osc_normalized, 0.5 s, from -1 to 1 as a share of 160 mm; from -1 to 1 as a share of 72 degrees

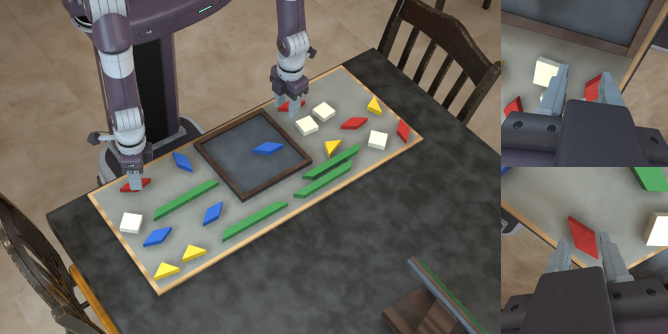R 394 -292 50, 0 0 -100, 85 -53 -1, 41. L 421 146 65, 1 -1 -100, -100 -9 -1, 42. Base. Camera 1433 -733 1488, -50 38 -78, 58 82 3

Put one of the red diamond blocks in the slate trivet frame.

[0.000, 0.002, 0.001, 0.000, 0.000, 0.000, 0.12, -0.174, 0.278, -0.063, -0.002, 0.005, 0.033, 0.10, 0.000, 0.000, 0.000]
